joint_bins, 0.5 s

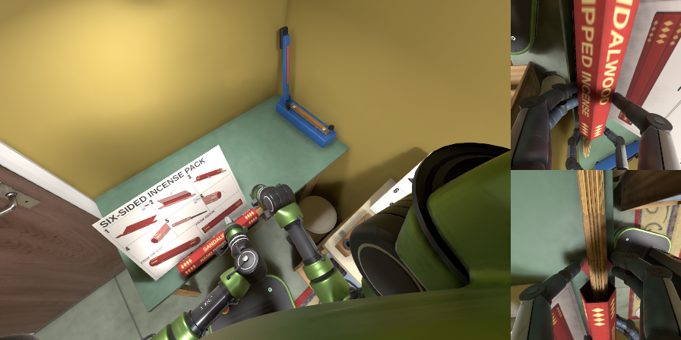R joints -8 -19 120 8 -60 167, 422 -163 840, 0 0 -100, -95 -32 0, 44, tips 0 -31 145, 12 30 147, -12 30 147. L joints -68 -14 108 -66 -79 -87, 375 -41 856, 46 -7 -89, 86 29 42, 43, tips 0 30 145, 12 -30 146, -12 -30 146. Torso joints 668. Base. Head -20 57. Camera 130 -24 1661, 49 -19 -85, -34 -94 1

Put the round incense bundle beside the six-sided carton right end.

148 134 145 143 100 112 89 128 128 128 128 128 128 128 128 128 128 128 128 128 128 128 57 128 128 128 128 128 128 128 128 128 128 128 128 128 128 128
